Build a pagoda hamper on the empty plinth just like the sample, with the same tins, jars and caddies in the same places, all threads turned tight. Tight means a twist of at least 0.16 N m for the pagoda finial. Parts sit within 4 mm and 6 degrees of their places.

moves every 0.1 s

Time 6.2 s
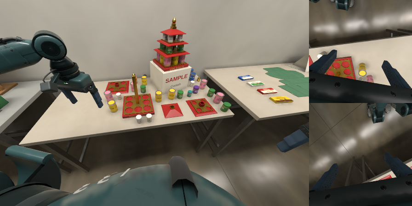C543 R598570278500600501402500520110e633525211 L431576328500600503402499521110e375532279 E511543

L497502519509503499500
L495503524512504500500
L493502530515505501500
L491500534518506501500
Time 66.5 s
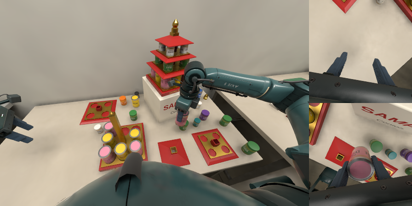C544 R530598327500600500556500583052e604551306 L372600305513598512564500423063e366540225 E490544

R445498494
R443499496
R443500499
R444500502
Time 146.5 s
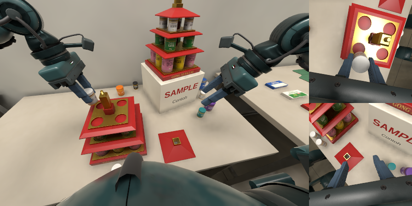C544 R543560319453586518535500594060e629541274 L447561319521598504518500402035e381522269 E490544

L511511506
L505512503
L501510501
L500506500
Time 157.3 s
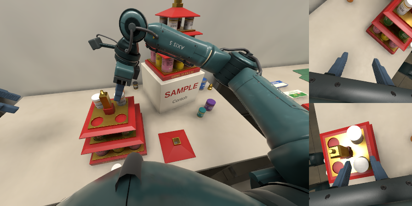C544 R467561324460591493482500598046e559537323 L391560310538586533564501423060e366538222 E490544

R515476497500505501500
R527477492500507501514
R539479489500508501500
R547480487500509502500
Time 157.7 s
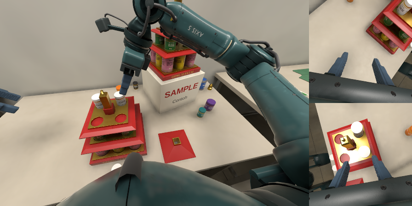C544 R477551321458590497491499600059e569533322 L391560310538586533564501423060e366538222 E490544

R550482486500509502500
R551484485499508501500
R551486485499508501500
R551487485500509501500
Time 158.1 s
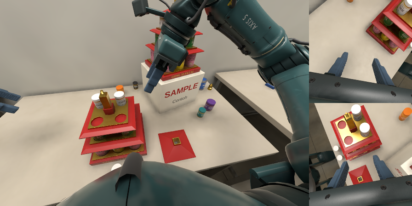C544 R498544315455589502504500600060e589532315 L391560310538586533564501423060e366538222 E490544

R552488485500509501500
R553489485500508501500e549500467
R554491485499508501500e548500461
R553492485500509502500
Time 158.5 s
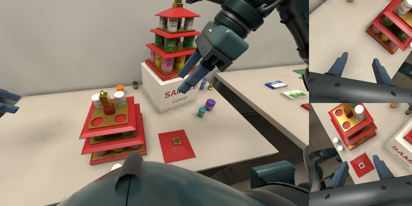C544 R521539309453588508517499599060e609532302 L391561310538586533564501423060e366538222 E490544

R550494486500508502500
R548497487500508501500
R540501489500508501500
R532504491500507501500
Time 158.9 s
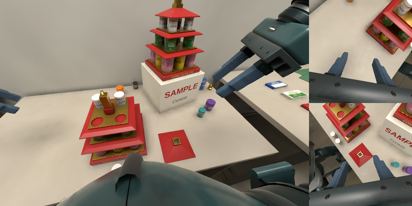C544 R540538304452587515529499596060e625536282 L391561310538586533564501423060e366539222 E490544

R520506495499505500500
R510507498499504500500
R504505499500502500500
hold
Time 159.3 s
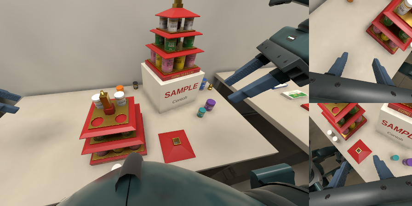C544 R546541302453586518535500594060e629537272 L391561310538586533564501423060e366539222 E490544

R500500500
hold
hold
hold
B500499504
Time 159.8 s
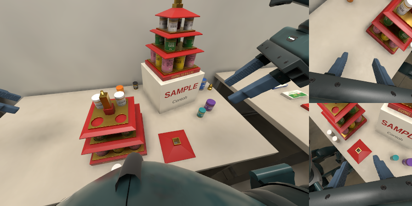C544 R546541302453586518535500594060e629537272 L391561310538586533564501423060e366539222 E490544

B499494514
B497488530
B496482546
B495477559
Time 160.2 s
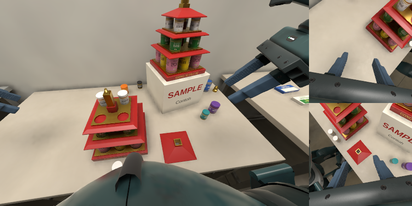C544 R546541302453586518535500594060e629537272 L391561310538586533564501423060e366539222 E490544

B495474567
B495472571
B495471572
B495472570
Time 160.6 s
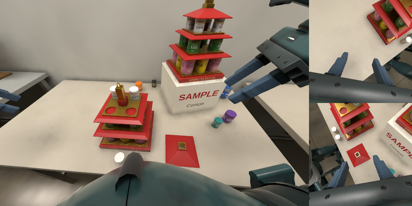C544 R546541302453586518535500594060e629537272 L391561310538586533564501423060e366539222 E490544

B495475563
B496480552
B497485538
B499491522
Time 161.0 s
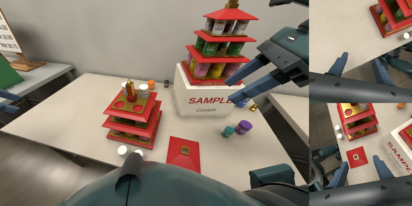C544 R546541302453586518535500594060e629537272 L391561310538586533564501423060e366539222 E490544

hold
hold
hold
R500500500
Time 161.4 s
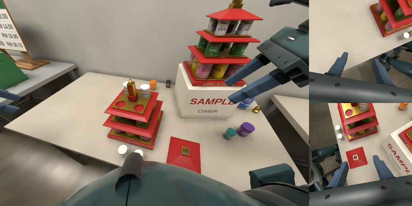C544 R546541302453586518535500594060e629537272 L391561310538586533564501423060e366539222 E490544

hold
hold
L508496498501503499500
L518493496501507498495
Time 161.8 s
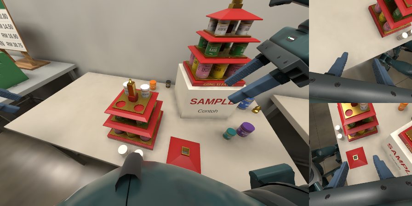C544 R546541302453586518535500594060e629537272 L393560309540586533562501421060e366538222 E490544

L533496493502511498500
L546503491502513497500
L554509489502513497500
L555512488502512496500
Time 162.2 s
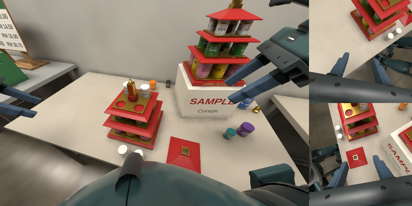C544 R546541302453586518535500594060e629537272 L412561305548583527547502412055e366539222 E490544

L556515488501512496500
L555517488501512496500
L554518488501512497500
L554519488501512497500
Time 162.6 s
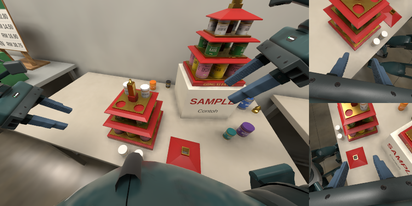C544 R546541302453586518535500594060e629537272 L436569300556581519531501405055e366539227 E490544

L554520488501511496500e502498523
L552521488501511496500e503499528
L551523489501512496500e505500534
L549525489500512496500
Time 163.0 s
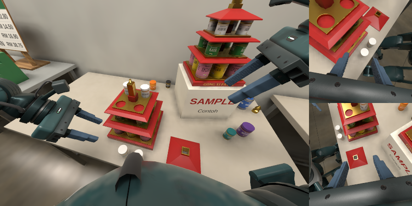C544 R546541302453586518535500594060e629537272 L458578295563577510514501401055e367539239 E490544

L544524490500511497500
L537524491501510497500
L524524494501508497500
L513525497500506498500
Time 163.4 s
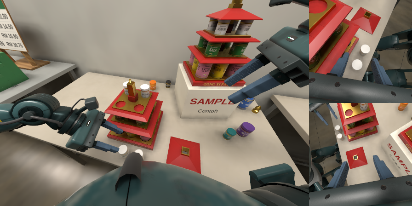C544 R546541302453586518535500594060e629537272 L471588292567574501501501400055e370542252 E490544

L505527499500503499500
L501528500
L499523500
L499515500
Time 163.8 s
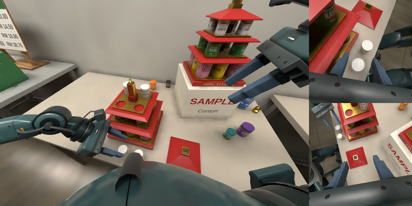C544 R546541302453586518535500594060e629537272 L472598292567574500499501400055e371547254 E490544

L500507500
L500502500
hold
hold
L500506500e500499501
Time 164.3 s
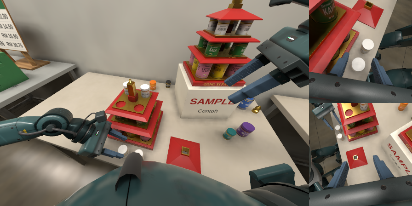C544 R546541302453586518535500594060e629537272 L472600292567574500499501400055e371547254 E490544

L500513500e501502502
L500519501e502506503
L499520500e502507502
L499517500
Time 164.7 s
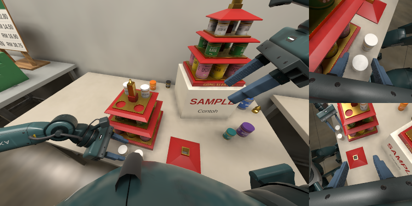C544 R546541302453586518535500594060e629537272 L472607292567574500499501400055e372549255 E490544

L500513500500500500469
L500509500
L500505500
hold
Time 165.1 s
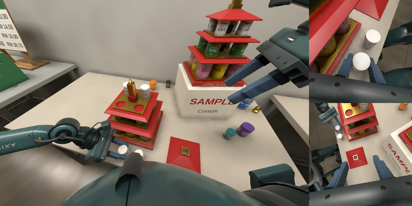C544 R546541302453586518535500594060e629537271 L472610292567574500499501400035e372551256 E490544

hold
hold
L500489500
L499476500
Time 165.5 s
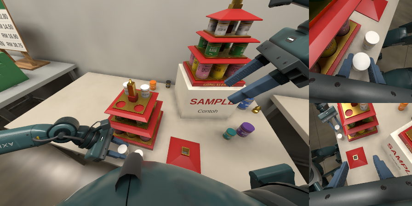C544 R546541302453586518535500594060e629537271 L472608292567574500499501400035e372551256 E490544

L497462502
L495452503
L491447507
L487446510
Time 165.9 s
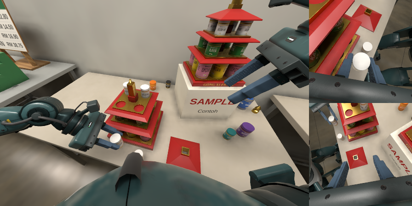C544 R546541302453586518535500594060e629537272 L469588294567574500499501400036e371544253 E490544

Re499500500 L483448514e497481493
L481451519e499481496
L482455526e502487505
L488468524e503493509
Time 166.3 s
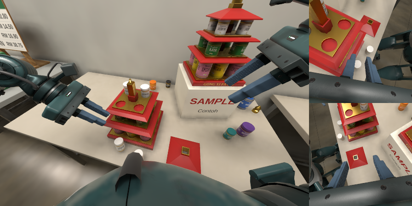C544 R546541302453586518535500594060e629537272 L461568303567574500499501400024e370537251 E490544

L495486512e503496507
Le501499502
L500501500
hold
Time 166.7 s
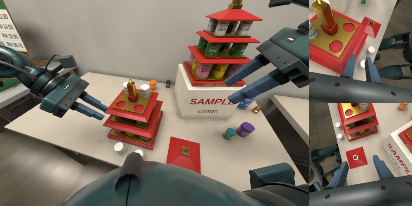C544 R546541302453586518535500594060e629537271 L460566304567574500499501400024e371536253 E490544

L500499500500499501500
L501496498500497503500
L503497495500495506531
L506502491500493509500
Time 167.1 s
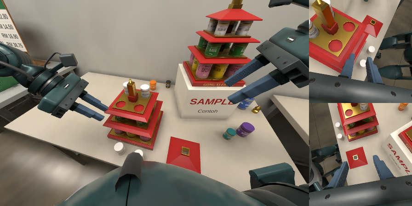C544 R546541302453586518535500594060e629537271 L461565303562578503504501400033e371534253 E490544

L508511488499491511500
L509524486498490512500
L509536485498490512500
L507543488499492510500
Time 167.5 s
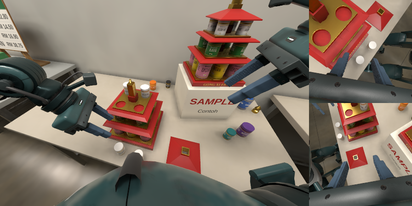C544 R546541302453586518535500594060e629537271 L465577297547588509518501402055e373532257 E490544

L505545491499494507500
L503544494499495505500e504510511
L501539497499497504500e504510510
L500532499499498502500e502509506
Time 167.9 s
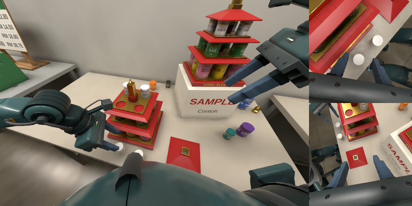C544 R546541302453586518535500594060e629537271 L466594295541591510524501403055e375536262 E490544

L500524500
L500516500500499501500
L500509500
L500505500
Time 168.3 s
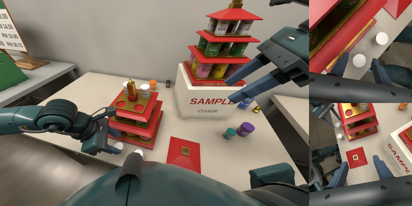C544 R546540302453586518535500594060e629537272 L466600295540591511525500403055e375539263 E490544

hold
hold
hold
L500506500
L499513500
